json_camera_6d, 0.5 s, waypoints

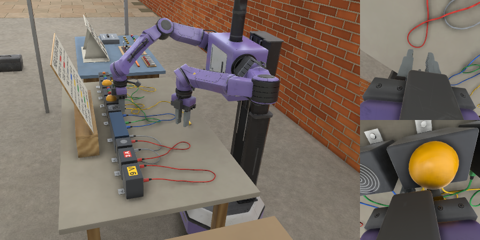R -299 -62 1617, -5 88 47, -30 -46 83, 27. L 10 8 1358, -4 88 47, -80 -31 51, 30. Base. Camera 1569, 5 -88 -47
{"right": {"position": [-0.299, -0.062, 1.617], "rotation": [-0.952, 0.100, -0.288, -0.301, -0.464, 0.833], "gripper": 0.027}, "left": {"position": [0.010, 0.008, 1.358], "rotation": [-0.594, 0.353, -0.723, -0.804, -0.310, 0.508], "gripper": 0.030}, "base": [0.000, 0.000, 0.000]}

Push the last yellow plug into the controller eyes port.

{"right": {"position": [-0.294, -0.076, 1.612], "rotation": [-0.952, 0.101, -0.289, -0.302, -0.462, 0.834], "gripper": 0.027}, "left": {"position": [0.014, -0.030, 1.478], "rotation": [-0.123, 0.467, -0.876, -0.991, -0.098, 0.087], "gripper": 0.030}, "base": [0.000, 0.000, 0.000]}
